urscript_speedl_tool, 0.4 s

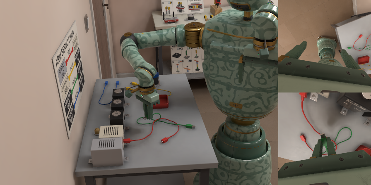R -4 742 1181, 2 100 0, -59 1 81, 15. L 369 482 935, 0 100 0, -84 0 54, 110. Base. Camera 829, -3 47 88, 100 6 0

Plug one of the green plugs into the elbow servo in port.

speedl(in_tool([0.078, 0.089, 0.080, -0.02, 0.01, 1.24]), a=5) # right
rq_move(255) # right
speedl(in_tool([0.000, 0.000, 0.000, 0.00, 0.00, 0.00]), a=5) # left
rq_move(0) # left
set_base([0.000, 0.000, 0.000])
